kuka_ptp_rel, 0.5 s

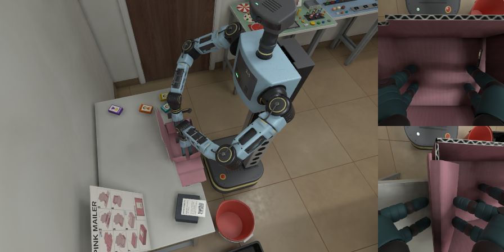R joints 52 34 -87 90 65 -61 -33, 425 -77 824, 0 23 -97, 0 97 23, 33, tips 18 -25 110, 19 25 109, -19 25 109, -19 -24 109. L joints 58 23 -95 85 61 -71 -23, 421 66 816, 0 0 -100, 0 100 0, 85, tips 19 51 131, 19 -50 131, -19 -50 131, -19 51 131. Torso joints 802. Base. Camera 542 646 2016, -13 -51 -85, -97 26 -1

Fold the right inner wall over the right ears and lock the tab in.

R: PTP_REL {A1 2.80, A2 -6.79, A3 -4.41, A4 -4.91, A5 -3.35, A6 -7.09, A7 5.18}
R: GRIP(41.4)
R: SET_thumb({thumb_x 0.0, thumb_y -1.9, thumb_z 2.1})
R: SET_index({index_x 0.0, index_y 4.8, index_z 2.9})
R: SET_middle({middle_x 0.0, middle_y 3.7, middle_z 2.9})
R: SET_ring({ring_x 0.0, ring_y -2.2, ring_z 2.0})
L: GRIP(87.0)
L: SET_index({index_x 0.0, index_y -1.1, index_z 0.0})
L: SET_middle({middle_x 0.0, middle_y -1.0, middle_z 0.0})
